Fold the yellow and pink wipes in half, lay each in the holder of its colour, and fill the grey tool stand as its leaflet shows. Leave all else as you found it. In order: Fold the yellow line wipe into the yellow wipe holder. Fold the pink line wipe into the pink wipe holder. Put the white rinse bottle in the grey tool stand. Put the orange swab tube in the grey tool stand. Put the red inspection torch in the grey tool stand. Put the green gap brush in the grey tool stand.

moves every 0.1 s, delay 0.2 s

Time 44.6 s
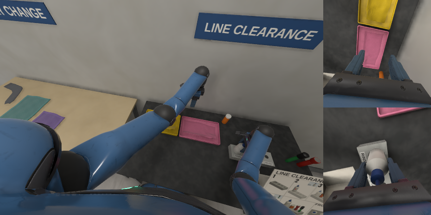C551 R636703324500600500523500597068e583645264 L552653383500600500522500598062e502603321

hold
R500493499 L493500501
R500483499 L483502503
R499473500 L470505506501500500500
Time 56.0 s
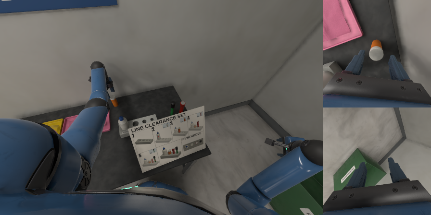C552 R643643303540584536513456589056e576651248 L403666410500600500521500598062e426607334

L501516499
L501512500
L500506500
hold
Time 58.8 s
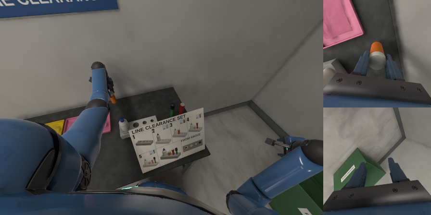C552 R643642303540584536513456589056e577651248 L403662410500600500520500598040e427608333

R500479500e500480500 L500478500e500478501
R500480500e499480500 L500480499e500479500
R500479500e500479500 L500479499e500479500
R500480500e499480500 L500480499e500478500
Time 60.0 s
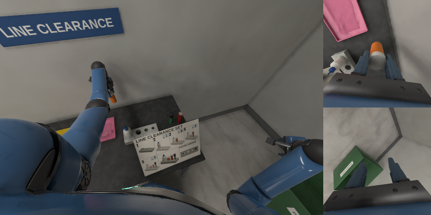C552 R643643303540584536513456589056e576651248 L403663410500600500520500598040e427607333

hold
hold
R500499499
B500500503
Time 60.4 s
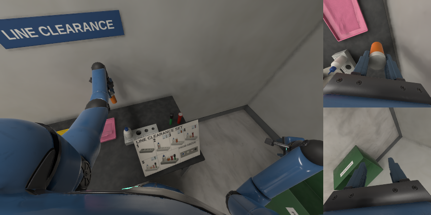C552 R643643303540584536513456589056e576651248 L403664410500600500520500598040e427608333

B498500512
B496499525
L499499499 B494498538
B493497550
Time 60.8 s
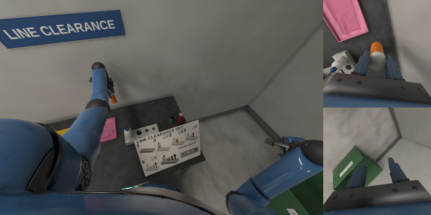C552 R643643302539584536513456589056e576651248 L403663410500600500520500598040e425608332

B492497559
B490497566
B490497570
B490496572
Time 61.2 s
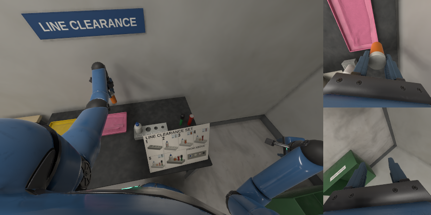C552 R643643303539584536513456589056e576651248 L403663410500600500520500598040e427608333

B490496570
B490497566
B492497558
B494498549
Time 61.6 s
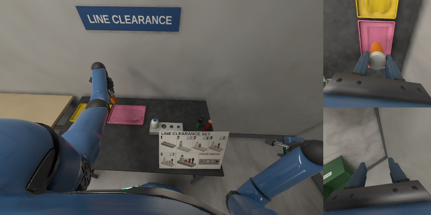C552 R643643303540584536513456589056e576651249 L403663410500600500520500598040e424608331

B495498538
B496499525
B498499511
hold
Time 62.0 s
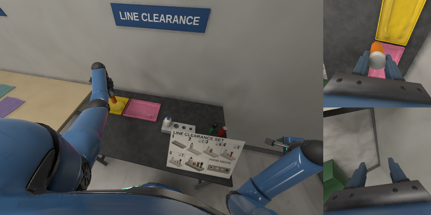C551 R643643303540584536513456589056e577651248 L403663410500600500520500598040e426608333

hold
hold
hold
hold
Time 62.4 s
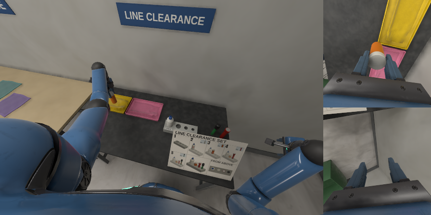C552 R643643303540584536513456589056e576651248 L403663410500600500520500598040e426608333

R496506507499500502500
R493514516497500504500
R491522525495500505500
R489527531494500507500
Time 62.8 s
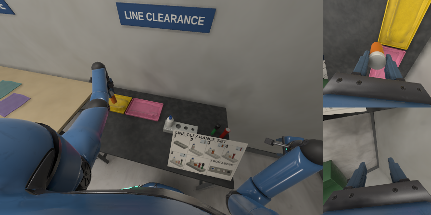C551 R642646306537586534515458590056e577651250 L403663410500600500520500598040e427608334

R487529534493500508500
R485530535493500508500
R485530535493500508500
R485530534493501508500
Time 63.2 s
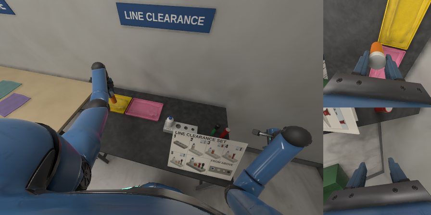C552 R637657319528592526518469593056e577649256 L403663410500600500520500598040e427608333

R484530533493501508500
R484530533493500508500
R485530534494500508500
R485529533494500508500
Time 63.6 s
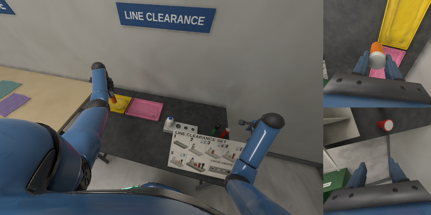C552 R630671334517598514522482596056e579645267 L403663410500600500520500598040e427608333

R485527531494500508500
R486525529495500507500
R489519522496500505500
R493512514497500504500
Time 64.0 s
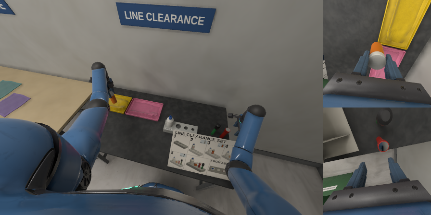C552 R622686350504600503524496597056e582637279 L403663410500600500520500598040e427608333

R497505506
R499501501
hold
hold
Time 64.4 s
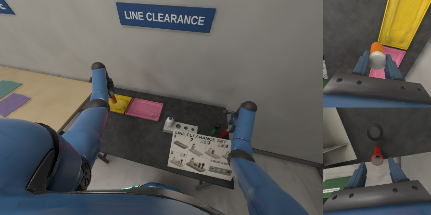C552 R620689354500600500524500597056e583634283 L403663410500600500520500598040e427608333

hold
hold
R501500500
hold
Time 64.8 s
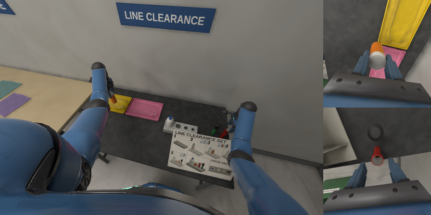C552 R620689354500600500524500597056e583634283 L403663410500600500520500598040e427608333

R501499500
hold
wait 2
R500509500
R500519500
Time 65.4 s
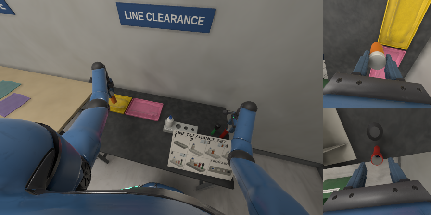C552 R621689354500600500524500597056e583633284 L403663410500600500520500598040e427608333

R500524500
R500525500
R500521500
R500514500
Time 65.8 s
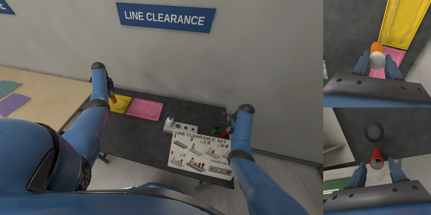C552 R621699354500600500524500597056e583633284 L403663410500600500520500598040e427608333

R500506500
hold
hold
R500500499500500500474
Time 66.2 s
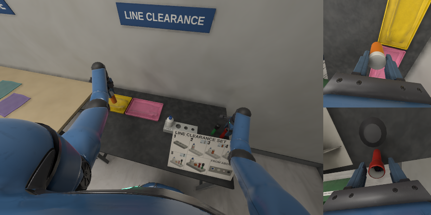C552 R621703354500600500524500597056e583633284 L403663410500600500520500598040e427608333

hold
hold
hold
hold
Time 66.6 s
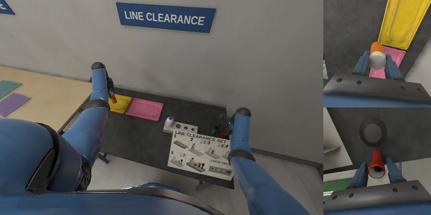C552 R621703354500600500524500597035e583633284 L403663410500600500520500598040e427608333

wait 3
R500494500 L512500497
R500488500 L525501495500499500500
R500487500 L537501494500498499500
R500490499 L546501492
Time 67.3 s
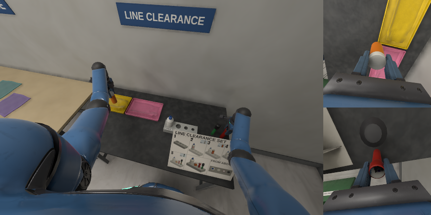C552 R621702354500600500524500597035e583633284 L407664409500600500520500598040e430612332

R500494499 L551501491501498499500
L552501491501498499500
L551502491500498499500
L551503491500498498500
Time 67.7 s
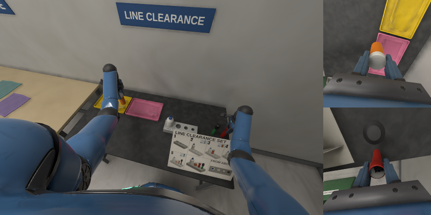C552 R620698354500600500524500597035e583633284 L427664406501600501517498599040e440622327

L551502491500498498500
R500499500 L551502490500498499500
L551502490500498499500
L551503489500498499500
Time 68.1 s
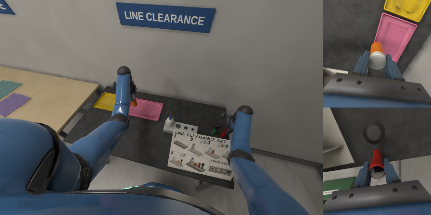C552 R621698354500600500524500597035e583633284 L453665401503600502513498599040e451627323

L551503490500498499500
L551502491500498499500
L551501492500498498500
L552501492501498498500
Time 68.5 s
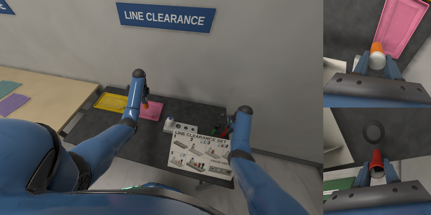C552 R620698354500600500524500597035e583633284 L476667397504600502510498599040e461629320

L552500493501498498500
L552500493500498498500
L551501492500498498500
L550502491
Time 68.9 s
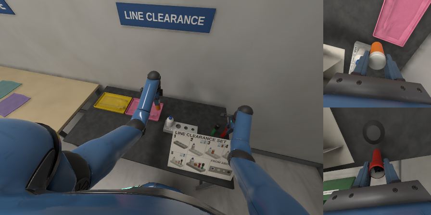C552 R621698354500600500524500597035e583633284 L500667394506600503507497600040e471628319

L550504487500498499500
L548507482500497500500
L541513475500497501500
L533519470499498502500
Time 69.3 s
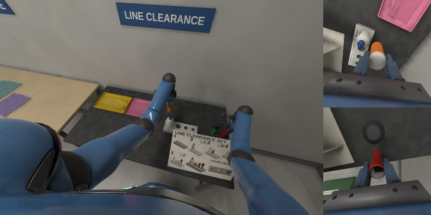C552 R620698354500600500524500597035e583633284 L519669390507600503504497600040e482625317

L522529469498498503500
L513536472498497503500
L505536481499498502500
L500531491499499502500
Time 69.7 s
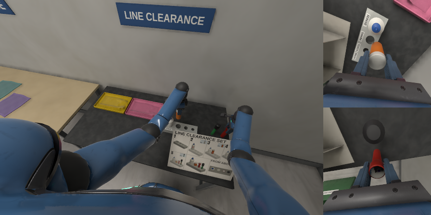C552 R620698354500600500524500597035e583633284 L533682376502600501499499600040e486629310

L499525497
L500518499
L500509500
hold
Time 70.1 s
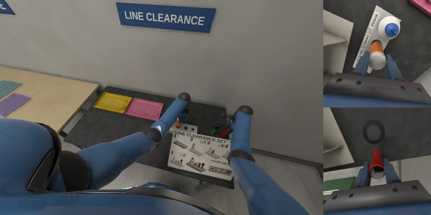C552 R621698354500600500524500597035e583633284 L533694373500600500498500600040e487630308

hold
hold
hold
hold
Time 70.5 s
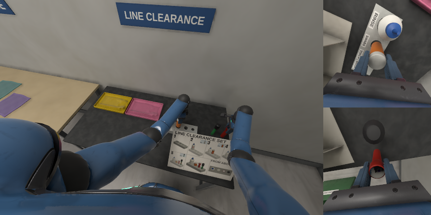C552 R621698354500600500524500597035e583633284 L533695373500600500498500600040e487630308

L500500499
L499502498
L499503498
L500504499
L500504499
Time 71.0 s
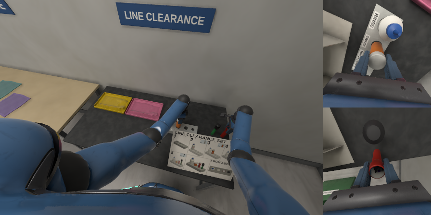C552 R620698354500600500524500597035e583633284 L533696373500600500498500600040e487630308

L500504499
L499505500
L500505500
L500505500
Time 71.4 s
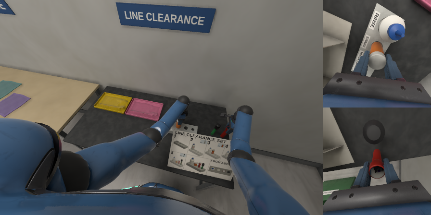C552 R620698354500600500524500597035e583633284 L533698373500600500498500600040e487630308

L500505499
L499504500
L500504500
L500505500
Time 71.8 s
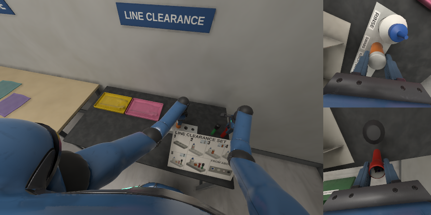C552 R620698354500600500524500597035e583633284 L533700373500600500498500600040e487630309

L500505499
L500504500
L500505500
L500504500
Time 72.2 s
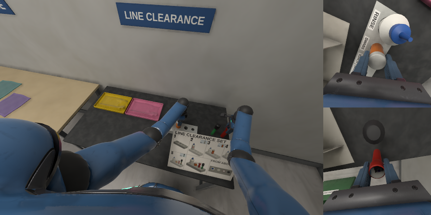C552 R620698354500600500524500597035e583633284 L533703373500600500498500600040e487629309

L499504499
L500505500
L500505500
L500504500
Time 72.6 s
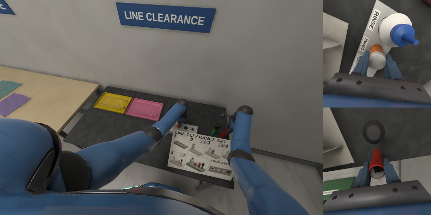C552 R621698354500600500524500597035e583633284 L533705373500600500498500600040e488628309

L500504499
hold
L499502499
hold
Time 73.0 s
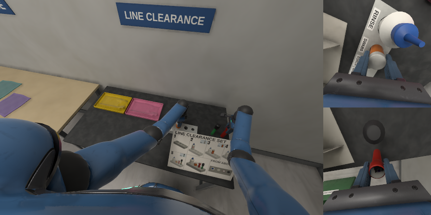C551 R621698354500600500524500597035e583633284 L534706373500600500498500600040e488628310

hold
L500500500500500500500
hold
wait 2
L500500500500500500516
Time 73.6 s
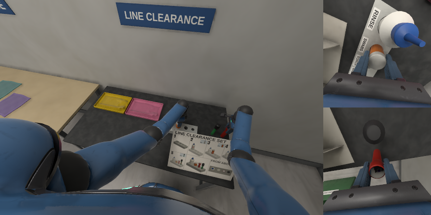C552 R620698354500600500524500597035e583633284 L534706373500600500498500600040e488628310

hold
hold
hold
hold
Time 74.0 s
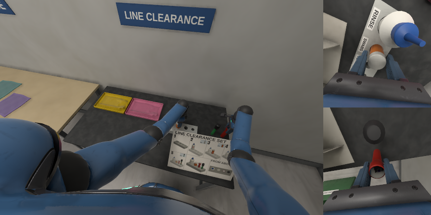C552 R621698354500600500524500597035e583633284 L534706373500600500498500600056e488628310

R494496494500501500500 L499493499
R486492485500502500500 L498484498
R475489477500503500500 L494475501501500500500
R465486474500505500500 L488469505502500500500
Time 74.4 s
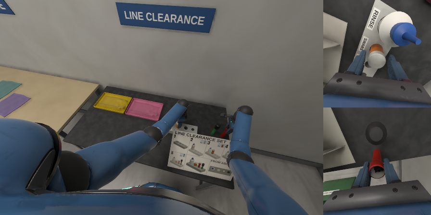C552 R616696350500600500526500596035e580637280 L533702373500600500498500600056e487629308

R456486482499505500500 L479467508503500499500
R450487495499505500500 L471468510504500499500
R449488509500505500500 L463472507504500499500
R451490519500505501500 L460477502503500499500
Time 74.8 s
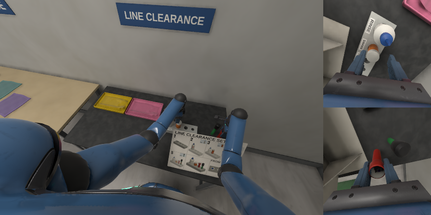C551 R597690345501600500534500594035e570645271 L523687377502600506498494600056e481635306

R451492524500505501500 L458482495
R452493525500504500500 L457486488501500500500
R453492525500504500500 L460490482501500499500
R453492524500505501500 L464494478501500499500
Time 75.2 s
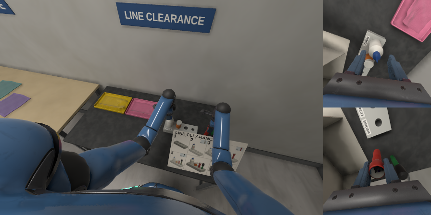C552 R575687355501600500540500592035e563643276 L504680373503600509498491600056e471642299

R454493524501505501500 L472497480
R455493525501504500500 L481498485
R462498522500504500500 L490499492
R473504516500504500500
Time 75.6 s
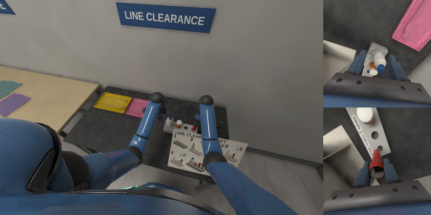C551 R555684366501600500546500589035e556637286 L493678366504599510498490600056e464648291

R485511510
R495515504
R500511499
hold
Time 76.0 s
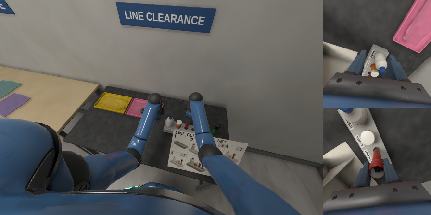C552 R549689369501600500549500587035e552634289 L493678365504599509498491600056e463648290

L500499499
R500499500
hold
R500501500
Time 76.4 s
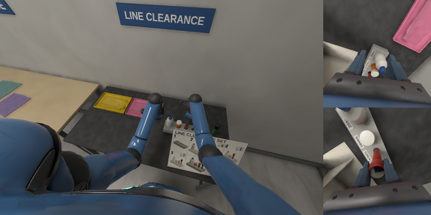C552 R549690369501600500549500587035e553634289 L493678365504599509498491600056e463648290

R499502500
R499503499
R500503500
R500504500
